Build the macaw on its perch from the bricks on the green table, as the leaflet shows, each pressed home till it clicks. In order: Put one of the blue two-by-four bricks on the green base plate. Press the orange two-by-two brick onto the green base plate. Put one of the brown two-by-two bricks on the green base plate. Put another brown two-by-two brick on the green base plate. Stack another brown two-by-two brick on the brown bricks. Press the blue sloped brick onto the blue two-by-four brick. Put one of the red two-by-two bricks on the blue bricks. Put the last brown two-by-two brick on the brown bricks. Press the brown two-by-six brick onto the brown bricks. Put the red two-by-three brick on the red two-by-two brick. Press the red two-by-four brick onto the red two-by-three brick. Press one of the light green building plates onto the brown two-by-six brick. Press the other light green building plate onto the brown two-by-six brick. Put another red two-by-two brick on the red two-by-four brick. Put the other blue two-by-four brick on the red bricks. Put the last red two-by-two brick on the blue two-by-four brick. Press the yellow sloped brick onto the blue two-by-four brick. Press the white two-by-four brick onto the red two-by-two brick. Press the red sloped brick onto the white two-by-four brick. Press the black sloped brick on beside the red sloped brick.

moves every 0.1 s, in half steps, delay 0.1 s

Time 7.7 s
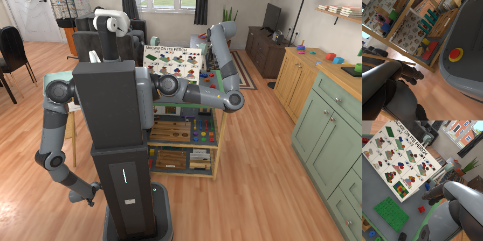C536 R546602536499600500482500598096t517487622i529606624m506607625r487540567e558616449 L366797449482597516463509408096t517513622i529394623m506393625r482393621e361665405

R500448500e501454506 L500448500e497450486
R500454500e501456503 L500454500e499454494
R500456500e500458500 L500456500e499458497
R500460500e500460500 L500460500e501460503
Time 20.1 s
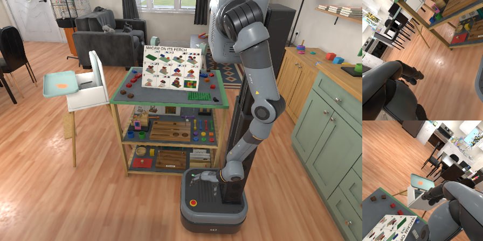C536 R485531606500600499400500502096t517487622i529606623m506607625r487540567e572545601 L533726413480597486583509445096t517513622i529394623m506393625r482393621e575593399

hold
L503500499
hold
hold
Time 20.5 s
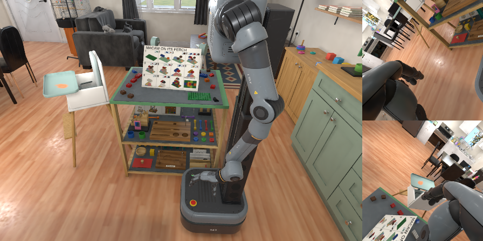C536 R484531606500600499400500502096t517487622i529606623m506607625r487540567e572545601 L533726413480597486583509445096t517513622i529394623m506393625r482393621e575593399

hold
hold
R503512502t500501500i500499500m500499500 B500500500
R510528506500502500500t500505501i500496501m500495500
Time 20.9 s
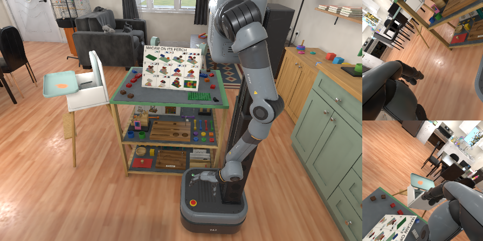C536 R485531606500600499400500503096t517487622i529606623m506607625r487540567e573545601 L533726413480597486583509444096t517513622i529394623m506393625r482393621e575593399

R517554511500504500500t500506502i500495501
R524578515500506500500t500503501i500497501m500499500
R530598519500508500500t500505502i500496501m500499501
R534612521500510500500t500501500i500499500m500498500e561556444
